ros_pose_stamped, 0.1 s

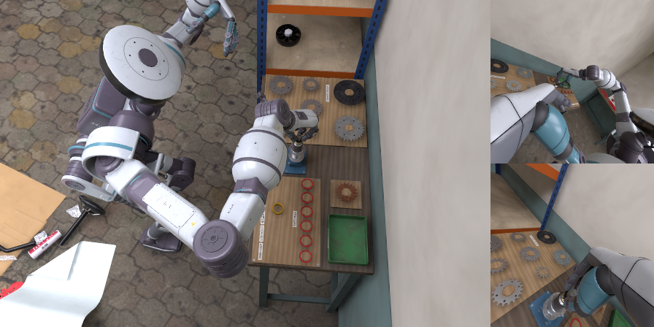R 641 34 982, 0 1 -100, 88 48 1, 11, tips 21 36 154, 34 66 155, 9 68 155. L 296 269 1151, -40 -86 -32, -92 35 20, 119, tips 21 14 152, 30 -130 154, 6 -130 154. Base. Camera 604 -827 2341, -9 47 -88, 99 14 -2
right_pose: {position: {x: 0.6406, y: 0.0339, z: 0.9818}, orientation: {x: -0.511, y: -0.860, z: -0.005, w: 0.001}}
right_gripper: {position: 0.0107}
right_thumb: {thumb_x: 0.0211, thumb_y: 0.0357, thumb_z: 0.1537}
right_index: {index_x: 0.0342, index_y: 0.0658, index_z: 0.1554}
right_middle: {middle_x: 0.0087, middle_y: 0.0678, middle_z: 0.1548}
left_pose: {position: {x: 0.2960, y: 0.2690, z: 1.1508}, orientation: {x: 0.505, y: -0.635, z: 0.262, w: 0.523}}
left_gripper: {position: 0.1190}
left_thumb: {thumb_x: 0.0214, thumb_y: 0.0136, thumb_z: 0.1519}
left_index: {index_x: 0.0299, index_y: -0.1297, index_z: 0.1536}
left_middle: {middle_x: 0.0058, middle_y: -0.1302, middle_z: 0.1545}
base: {forward: 0.0000, left: 0.0000, turn_left: 0.000}

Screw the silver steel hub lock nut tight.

right_pose: {position: {x: 0.6403, y: 0.0337, z: 0.9815}, orientation: {x: -0.511, y: -0.860, z: -0.005, w: 0.001}}
right_gripper: {position: 0.0000}
right_thumb: {thumb_x: 0.0221, thumb_y: 0.0459, thumb_z: 0.1512}
right_index: {index_x: 0.0331, index_y: 0.0618, index_z: 0.1534}
right_middle: {middle_x: 0.0087, middle_y: 0.0668, middle_z: 0.1533}
left_pose: {position: {x: 0.2959, y: 0.2691, z: 1.1507}, orientation: {x: 0.505, y: -0.635, z: 0.262, w: 0.523}}
left_thumb: {thumb_x: 0.0213, thumb_y: 0.0135, thumb_z: 0.1519}
left_index: {index_x: 0.0300, index_y: -0.1296, index_z: 0.1536}
left_middle: {middle_x: 0.0058, middle_y: -0.1301, middle_z: 0.1545}
base: {forward: 0.0000, left: 0.0001, turn_left: 0.000}
